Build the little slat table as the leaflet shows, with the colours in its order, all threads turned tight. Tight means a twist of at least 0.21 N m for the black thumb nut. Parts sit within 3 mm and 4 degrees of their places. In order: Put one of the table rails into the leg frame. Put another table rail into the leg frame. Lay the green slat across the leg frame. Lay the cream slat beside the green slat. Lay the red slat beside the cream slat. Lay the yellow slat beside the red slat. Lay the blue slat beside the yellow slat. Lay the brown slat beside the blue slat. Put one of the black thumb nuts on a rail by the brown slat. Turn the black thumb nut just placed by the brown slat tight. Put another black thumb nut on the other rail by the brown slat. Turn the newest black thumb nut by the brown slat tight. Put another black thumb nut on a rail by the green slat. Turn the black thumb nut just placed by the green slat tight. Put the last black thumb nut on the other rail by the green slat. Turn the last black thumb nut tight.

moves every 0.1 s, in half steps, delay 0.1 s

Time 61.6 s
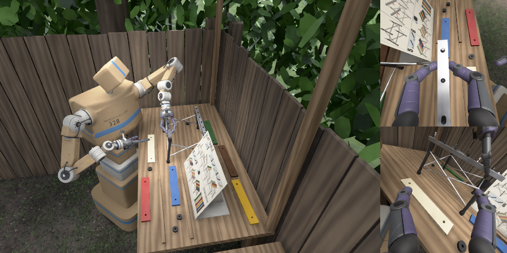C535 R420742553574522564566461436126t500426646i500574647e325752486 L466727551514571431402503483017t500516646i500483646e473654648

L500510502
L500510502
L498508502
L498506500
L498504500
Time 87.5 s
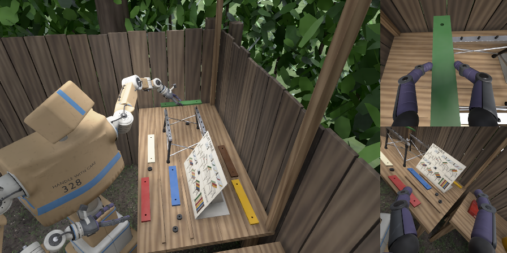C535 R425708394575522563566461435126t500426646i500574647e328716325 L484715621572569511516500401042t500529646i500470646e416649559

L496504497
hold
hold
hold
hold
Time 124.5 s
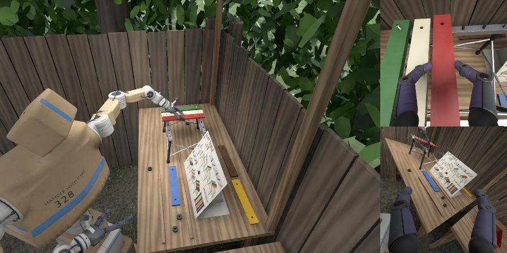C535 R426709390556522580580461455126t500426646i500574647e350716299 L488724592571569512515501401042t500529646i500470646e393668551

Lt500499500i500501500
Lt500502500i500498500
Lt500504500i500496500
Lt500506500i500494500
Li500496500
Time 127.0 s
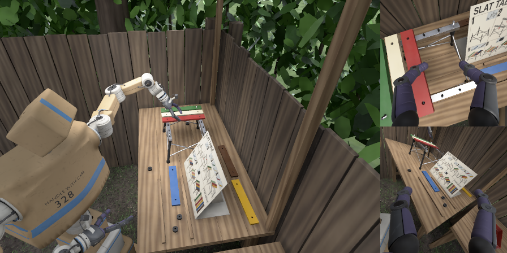C535 R426709390556522580580461455126t500426646i500574647e350716299 L483705562557581489479502402064t500540646i500460646e394655551

L500480405502532518500e534442490
L503484420502526514500e529460492
L504486436501520510500e527470492
L504490456501512506500e517480494
L502492472500506502500e513488496
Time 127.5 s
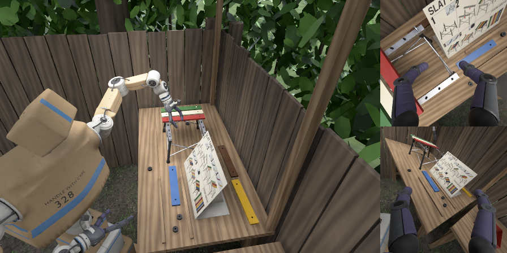C535 R426709390556522580580461455126t500426646i500574647e350716299 L483702541542589480456500410064t500540646i500460646e401644548

L500494486
hold
hold
hold
B499501498
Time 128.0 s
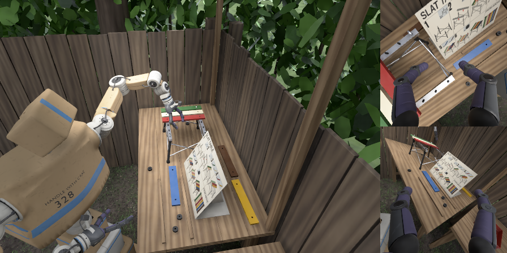C535 R426709390556522580580461455126t500426646i500574647e350716299 L484701539541589479455500411064t500540646i500460646e401644548

B498506490
L496496499 B496513478
B494519465
L497498504500502500500 B491525454
L498498502 B490531444
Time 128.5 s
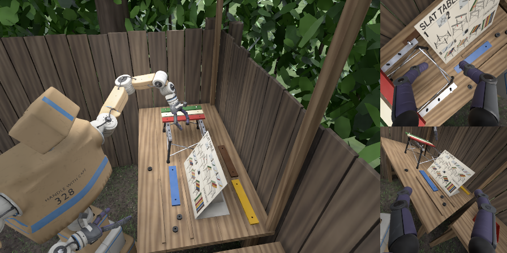C535 R424709392563522575576461447126t500426646i500574647e340716309 L495701534539589475446500416064t500540646i500460646e414643552

B488537435
B488541428
B487544423
B487546419
B486546418
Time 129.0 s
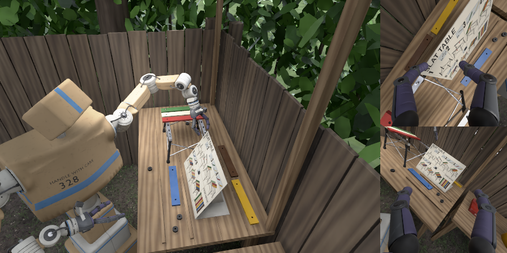C535 R419709399580522556559461430126t500426646i500574647e317716340 L525701518531589466426500432064t500540646i500460646e451644555

B486545419
B487544422
B488542427
B488539432
B489533440
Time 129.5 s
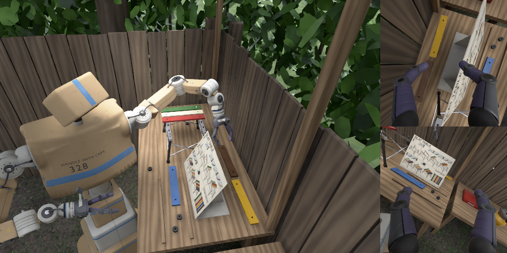C535 R416709407592522532538461416126t500426646i500574647e301716378 L550701493521589459411500455064t500540646i500460646e490643549

B491527451
B493522461
B495516472
B497508485
hold
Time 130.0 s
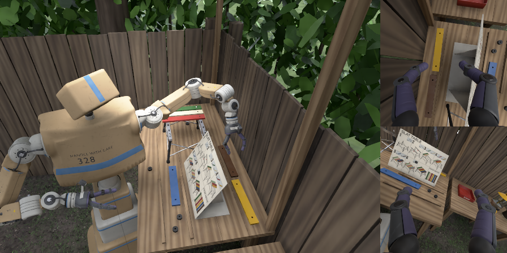C535 R416709411596522520527461412126t500426646i500574647e297716397 L560701479515589457406500467064t500540646i500460646e506643542

hold
hold
hold
hold
L502514498
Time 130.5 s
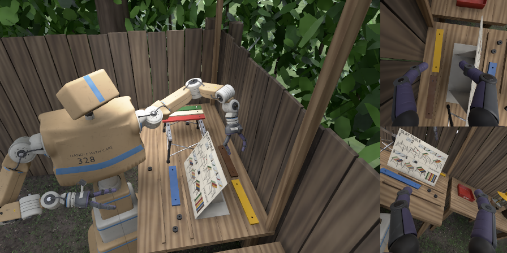C535 R415709411596522520527461412126t500426646i500574647e298716397 L559701479515589456406500467064t500540646i500460646e506643542

L505534493498502498500
L512554487496504497500
L516570484497504496500
L521580481497504496500
L521586477
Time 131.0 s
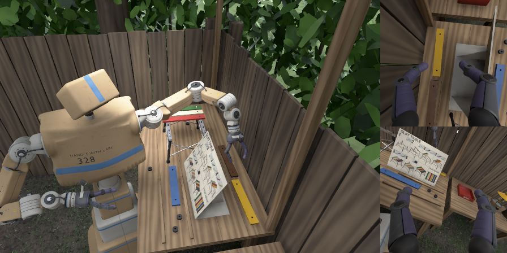C535 R415709411596522520527461412126t500426646i500574647e298716397 L563717475515587454405501470064t500540646i500460646e509649540

L525588475500504498500
L528588473502508498500
L528588469506508501500
L529586465508508501500
L529584465508508503500
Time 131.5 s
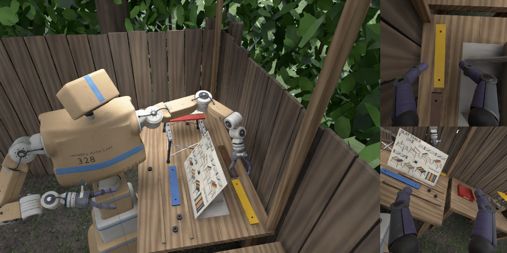C535 R415709411596522520527461412126t500426646i500574647e298716397 L571741467512589456403501476064t500540646i500460646e518659527

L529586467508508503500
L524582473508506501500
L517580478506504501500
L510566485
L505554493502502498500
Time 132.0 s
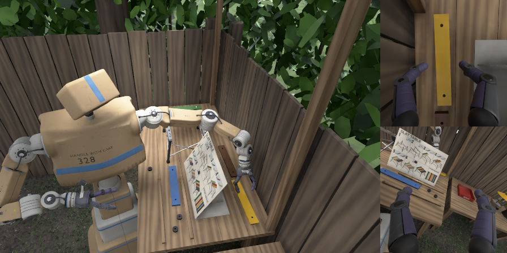C535 R415709411596522520527461412126t500426646i500574647e298716397 L577762461507591460402499481064t500540646i500460646e523675505

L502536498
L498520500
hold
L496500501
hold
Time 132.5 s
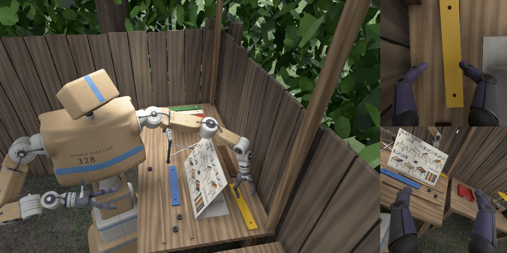C535 R415709411596522520527461412126t500426646i500574647e298716397 L577768460507591460402500482064t500540646i500460646e522679500

hold
hold
L489490489498496500500
L485488478
L485504478500496500500
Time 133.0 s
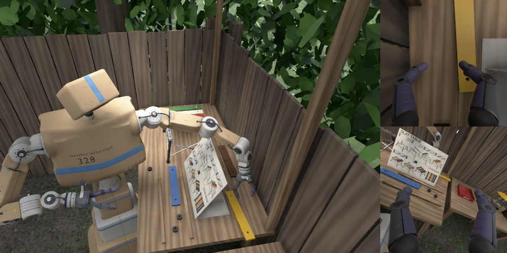C535 R415709411596522520527461412126t500426646i500574647e298716397 L576768458508591460402500480064t500540646i500460646e522679503

L488526484
L493536491
L496534497
L496524499
L496516501
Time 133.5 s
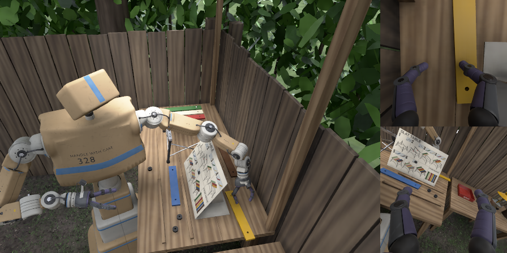C535 R415709411596522520527461412126t500426646i500574647e298716397 L575775456508591460402499479064t500541646i500460646e521684497

hold
hold
L500514502503502496500t500502501
Lt500503501
hold
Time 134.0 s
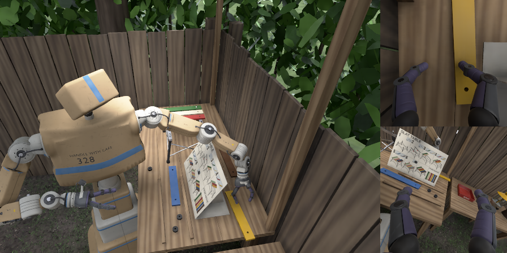C535 R415709411596522520527461412126t500426646i500574647e298716397 L575775455507591459402498479063t500539645i500460646e521685494

hold
Lt500503501
L500512502t500504502
L500506502
L498498502
L498486502t500504501
L498472502
L498464500t500501500
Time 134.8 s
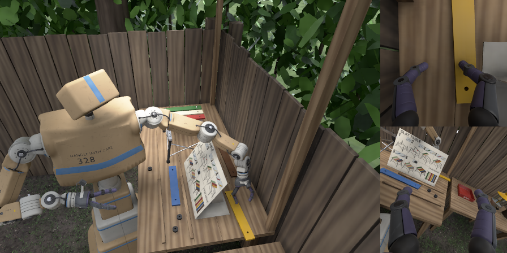C535 R416709411596522520527461412126t500426646i500574647e298716397 L575774456508591460402499479066t500542647i500460646e521682499

L496468501t500499499
L496476501t500498499
L496486501
hold
L496494499
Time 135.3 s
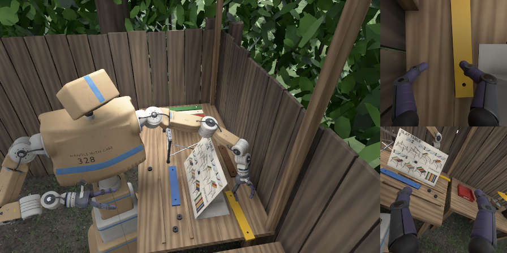C535 R415709411596522520527461412126t500426646i500574647e298716397 L575768456508591460402500480064t500541646i500460646e522679502

hold
hold
hold
L488494484500498500500
L478492465
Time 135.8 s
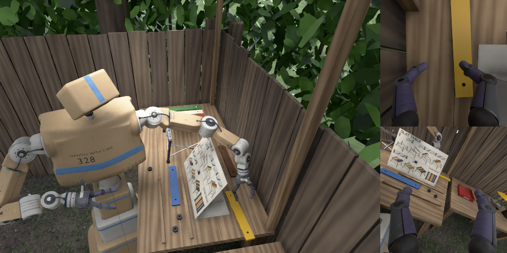C535 R415708411596522520527461412126t500426646i500574647e298716397 L574768454508591460402500479064t500541646i500460646e522679503

L468490449500496500500
L465490443e503496492
L467502445500498500500
L472518452
L480532469
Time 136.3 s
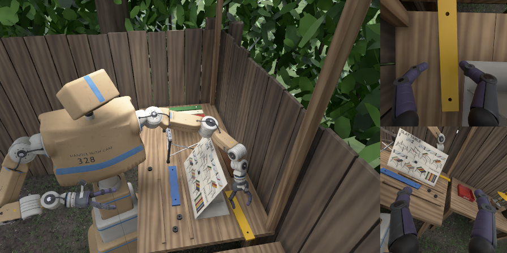C535 R415709411596522520527461412126t500426646i500574647e298716397 L567769441509591461403500477064t500541646i500460646e522680500

L489538489
L494532497
L496522499
L498510500
hold
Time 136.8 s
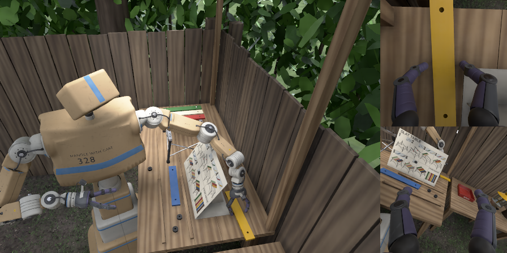C535 R415708411596522520527461412126t500426646i500574647e298716397 L566777439509591460403500477064t500541646i500460646e521685496

hold
L496496501
hold
Lt500495500i500505500
hold
Lt500495500i500505500
Lt500495500i500505500
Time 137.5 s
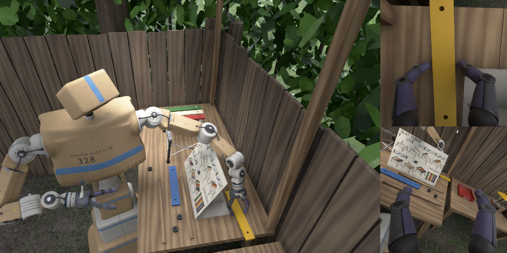C535 R415709411596522520527461412126t500426646i500574647e298716397 L566777439509591460403500477055t500536646i500464646e520685496

Lt500495500i500505500
Lt500495500i500505500
Lt500495500i500505500
Lt500499500i500505500
Lt500497499i500505499
Lt500491498i500512497
Lt500486496i500519495
Lt500486496i500519495
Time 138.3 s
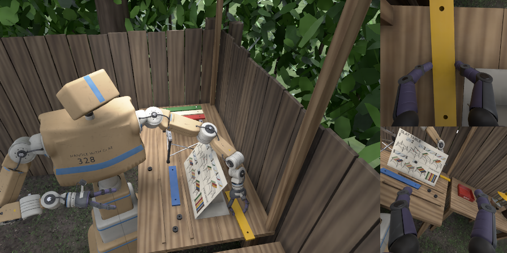C535 R415709411596522520527461412126t500426646i500574647e298716397 L566777439509591460403500477043t500529646i500470646e520685496

Lt500485496i500520494
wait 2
L498482502i500521494
L497468506
L496452512
L497442520
L496436534500502500500
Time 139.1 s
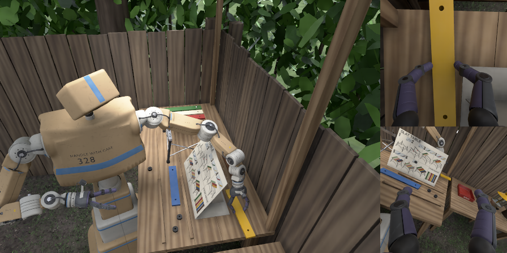C535 R415709411596522520527461412126t500426646i500574647e298716397 L566771440509591460403500477042t500529646i500470646e522680502

L496432544500504500500
L495436552500506500500
L495440556500506502500
L494442564500506502500
L493442570500506502500
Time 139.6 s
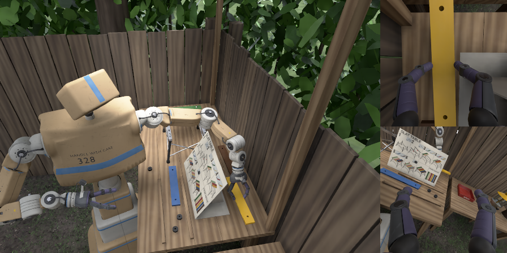C535 R415709411596522520527461412126t500426646i500574647e298716397 L565755452508591460402500481042t500529646i500470646e522669516

L492442578498506502500
L489438583498506502500
L488438591498504502500
L486440591499504504500e471454553
L485440595497504504500
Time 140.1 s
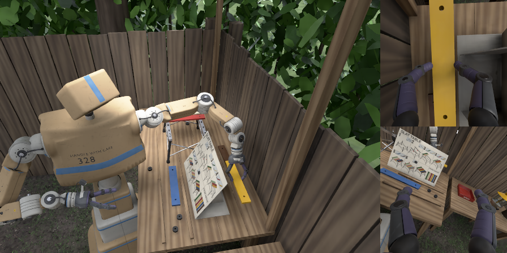C535 R415708411596522520527461412126t500426646i500574647e298716397 L564742471505591459401499485042t500529646i500470646e517656529

L484442593
L479440596498504502500
L476440590497506504500
L474440589497508504500
L470438589498510502500
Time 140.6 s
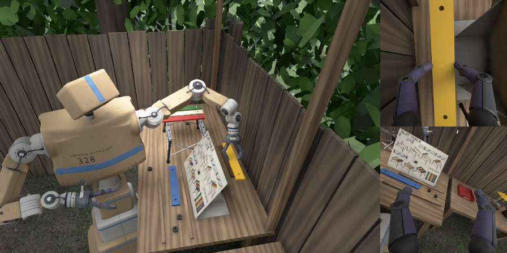C535 R415709411596522520527461412126t500426646i500574647e298716396 L559726497501590457401496489042t500529646i500470646e505642543

L464438586498516502500
L458440585498520502500
L458446577498524500500
L454450571498528500500
L451456566498532500500
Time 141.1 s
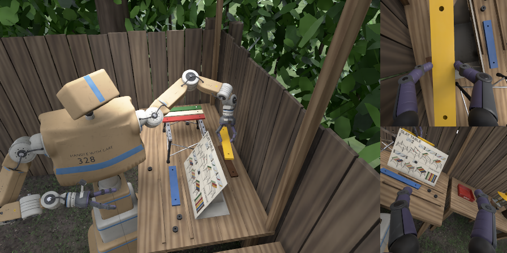C535 R415709411596522520527461412126t500426646i500574647e298716396 L550712519494589455400496506042t500529646i500470646e497630545

L447460568500536500500
L438466571500544498500
L430470575500550498500
L423478577501554496500
L421486576501556496500
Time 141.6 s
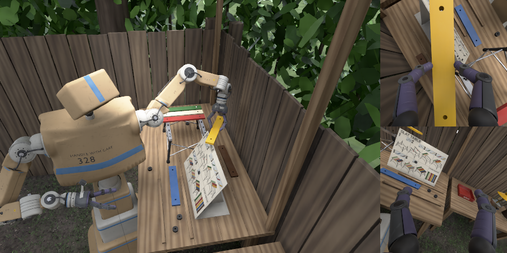C535 R415709411596522520527461412126t500426646i500574647e298716396 L534703538479589460409497542042t500529646i500470646e493620540

L420496574500556498500
L418502574500556498500
L418510572503554496500
L418516572503554496500
L418522572503554496500
